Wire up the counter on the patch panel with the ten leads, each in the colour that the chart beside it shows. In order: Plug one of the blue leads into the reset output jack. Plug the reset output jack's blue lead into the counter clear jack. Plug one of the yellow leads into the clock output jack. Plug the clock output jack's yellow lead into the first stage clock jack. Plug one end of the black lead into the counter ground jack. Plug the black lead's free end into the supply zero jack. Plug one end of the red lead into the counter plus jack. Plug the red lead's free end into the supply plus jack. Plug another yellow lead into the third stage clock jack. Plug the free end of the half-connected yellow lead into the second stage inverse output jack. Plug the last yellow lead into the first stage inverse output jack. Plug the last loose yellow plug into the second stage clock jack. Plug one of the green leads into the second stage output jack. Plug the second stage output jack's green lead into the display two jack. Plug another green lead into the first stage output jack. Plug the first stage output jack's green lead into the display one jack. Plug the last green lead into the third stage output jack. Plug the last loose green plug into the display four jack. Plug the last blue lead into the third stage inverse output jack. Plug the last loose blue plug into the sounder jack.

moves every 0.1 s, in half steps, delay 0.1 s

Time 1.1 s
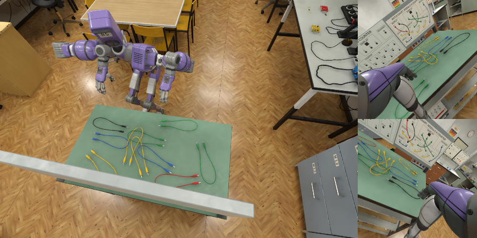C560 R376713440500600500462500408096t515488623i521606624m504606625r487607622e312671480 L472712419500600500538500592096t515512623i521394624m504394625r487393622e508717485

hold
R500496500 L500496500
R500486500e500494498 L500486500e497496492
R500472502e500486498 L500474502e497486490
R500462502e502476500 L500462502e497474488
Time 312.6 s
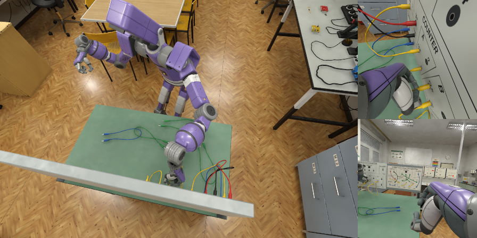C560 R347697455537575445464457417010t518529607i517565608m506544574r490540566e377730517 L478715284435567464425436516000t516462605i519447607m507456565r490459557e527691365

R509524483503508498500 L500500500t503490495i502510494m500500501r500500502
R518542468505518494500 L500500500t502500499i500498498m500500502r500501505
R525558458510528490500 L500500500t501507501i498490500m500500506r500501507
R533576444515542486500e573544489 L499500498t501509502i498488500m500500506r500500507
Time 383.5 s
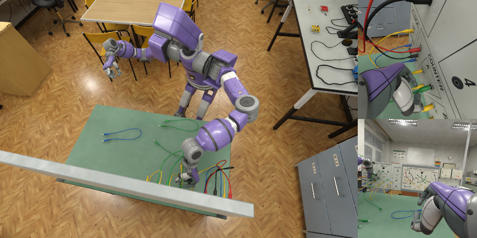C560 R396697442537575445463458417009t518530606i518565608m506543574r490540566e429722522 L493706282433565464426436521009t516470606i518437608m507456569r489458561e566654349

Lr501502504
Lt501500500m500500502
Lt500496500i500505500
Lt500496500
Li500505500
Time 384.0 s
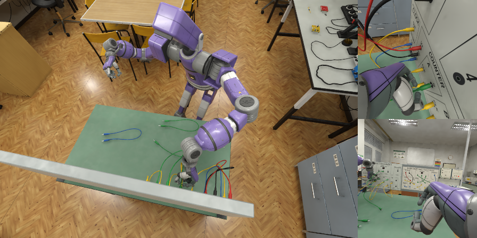C560 R396697442537575445463458417009t518530606i518565608m506543574r490540566e429722522 L493706282433565464426436521006t517468607i518438608m507456574r490460566e566654349

Lt500498500i500505500
Li500505500
Lt500498500i500505500
Lt500498500i500503500
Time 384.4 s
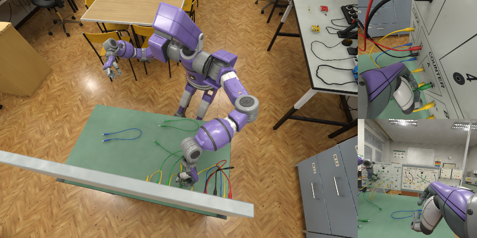C560 R396697442537575445463458417009t518530606i518565608m506543574r490540566e429722522 L493706282433565464426436521000t517464607i519444608m507456575r491460566e566654349

Lt500501499
Lt501493495i502508495m500500498r500499498
Lt502486492i503514491m500500497r500500497
Lt503483490i504516489
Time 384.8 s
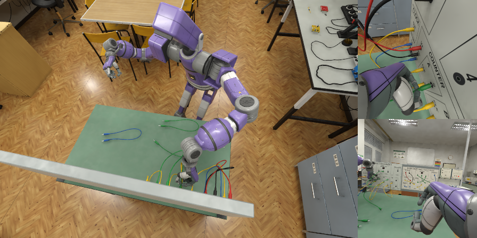C560 R396697442537575445463458417009t518530606i518565608m506543574r490540566e429722522 L493706282433565464426436521000t517464606i519446608m507456574r490460566e566654349

Lm500500497r500500497
L499500496t502487492i503513491m500500497r500500497
L498500491t501491496i502509495m500500497
L497500487t501493497i501508496m500500497r500500497
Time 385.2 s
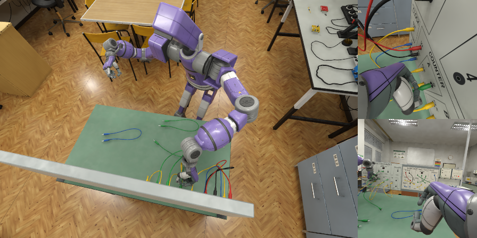C560 R396697442537575445463458417009t518530606i518565608m506543574r490540566e429722522 L493706282433565464426436521000t517462605i519448607m507456570r490460562e565654349

L496500482t502491495i502510494m500500497
L494500479t503489494i503512493m500500497r500499497
L493500478t503487493i503513491m500500497
L493502478t503486492i503514490m500500497r499499498
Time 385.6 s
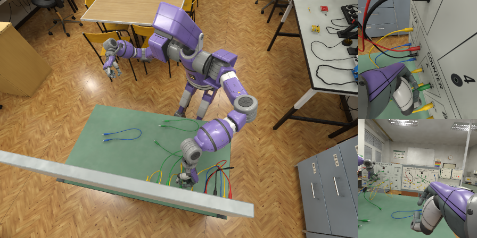C560 R396697443537575445463457417009t518530606i518565608m506543574r490540566e429722522 L493706281433565464426436520000t516463605i519447608m507456567r491460559e564654349

L494500477t504484492i504516490
L495498474m500499498r499499499
Lr500499499
Lr500499499
